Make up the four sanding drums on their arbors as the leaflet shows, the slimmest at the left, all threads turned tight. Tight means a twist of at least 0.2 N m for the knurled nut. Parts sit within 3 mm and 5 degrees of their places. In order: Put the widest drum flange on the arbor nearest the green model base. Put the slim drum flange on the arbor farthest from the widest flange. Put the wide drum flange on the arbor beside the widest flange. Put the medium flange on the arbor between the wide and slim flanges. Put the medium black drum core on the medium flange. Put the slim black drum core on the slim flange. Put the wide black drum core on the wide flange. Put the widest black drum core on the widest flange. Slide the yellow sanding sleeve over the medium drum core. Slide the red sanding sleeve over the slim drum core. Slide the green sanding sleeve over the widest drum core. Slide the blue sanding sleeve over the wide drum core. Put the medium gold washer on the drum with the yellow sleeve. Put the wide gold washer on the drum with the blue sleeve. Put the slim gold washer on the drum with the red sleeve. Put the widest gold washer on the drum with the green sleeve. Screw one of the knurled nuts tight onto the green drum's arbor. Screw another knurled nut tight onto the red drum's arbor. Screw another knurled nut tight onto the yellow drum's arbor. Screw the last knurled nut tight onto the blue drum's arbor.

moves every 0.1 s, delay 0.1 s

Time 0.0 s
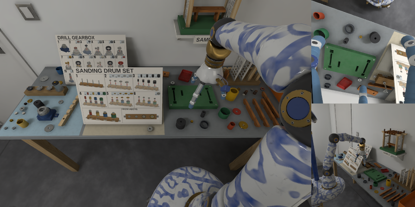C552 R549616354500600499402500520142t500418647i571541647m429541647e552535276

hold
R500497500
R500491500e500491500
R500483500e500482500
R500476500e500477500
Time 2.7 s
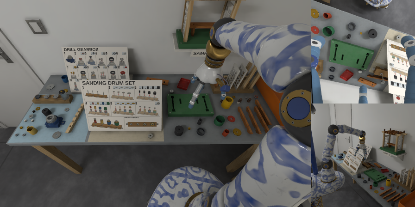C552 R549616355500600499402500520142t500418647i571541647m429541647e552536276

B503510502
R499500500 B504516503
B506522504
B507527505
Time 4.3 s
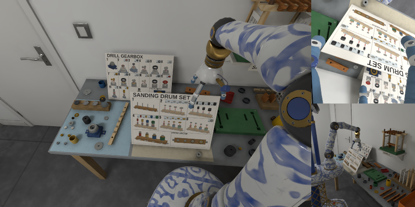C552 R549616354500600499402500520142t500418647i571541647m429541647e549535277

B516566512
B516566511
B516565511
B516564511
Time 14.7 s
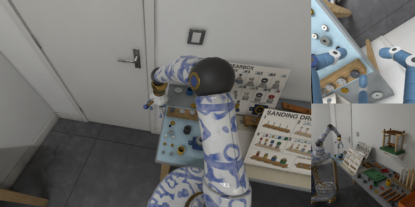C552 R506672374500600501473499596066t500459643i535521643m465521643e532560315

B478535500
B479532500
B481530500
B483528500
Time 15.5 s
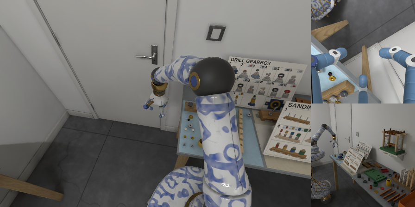C552 R506672374500600501473499596066t500459643i535521643m465521643e533560315

B496508500
hold
B502506500
B505514500
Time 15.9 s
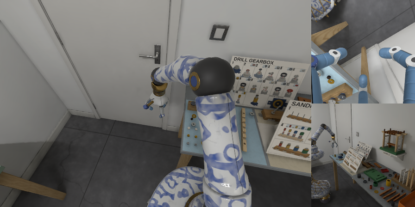C552 R506672374500600501473499596066t500459643i535521643m465520643e533560315

B510525501
B514535501
B518544501
B521551501
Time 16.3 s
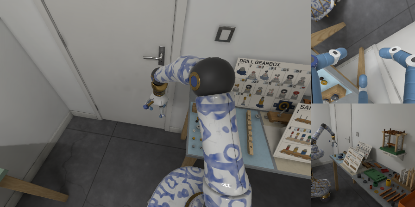C552 R506672374500600501473499596066t500459643i535521643m465520643e531560317

B523556502
B524561502
B525563501
B526564501
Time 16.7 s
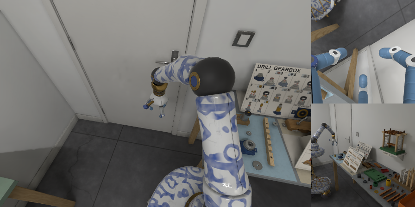C552 R506672374500600501473499596066t500459643i535521643m465521643e531560317

B525563502
B523558502
B522553501
B519546501
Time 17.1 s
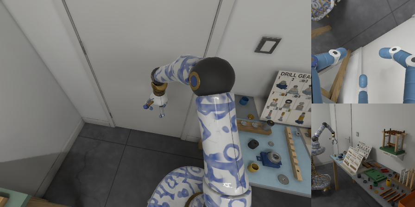C552 R506672374500600501473499596066t500459643i535521643m465521643e532560317

B515537501
B511527501
B507517500
hold
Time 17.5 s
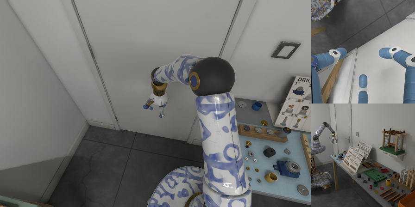C552 R506672374500600501473499596066t500459643i535521643m465521643e534560315

B505504500
B512507500
B521512500
B528516500
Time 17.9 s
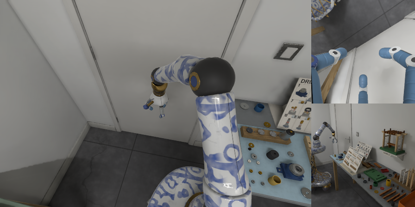C552 R506672374500600501473499596066t500459643i535521643m465520643e533560317

B533519500
B537522500
B541524500
B541524500
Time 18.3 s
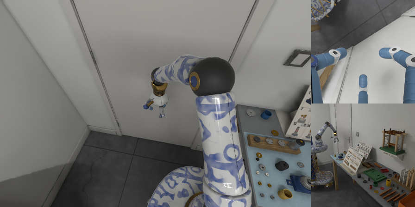C552 R506672374500600501473499596066t500459643i535521643m465521643e533560317

B541524500
B538523500
B534520500
B528517500
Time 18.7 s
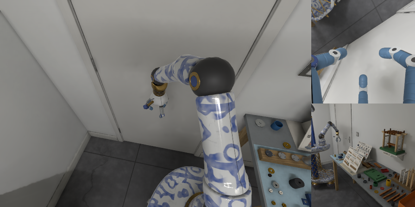C552 R506672374500600501473499596066t500459643i535521643m465521643e533560316

B522513500
B515508500
hold
hold
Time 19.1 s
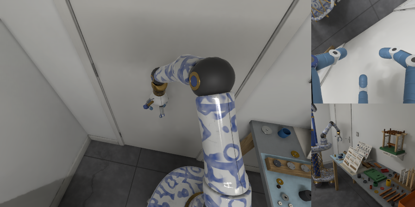C552 R506672374500600501473499596066t500459643i535521643m465521643e534560315

hold
hold
hold
hold
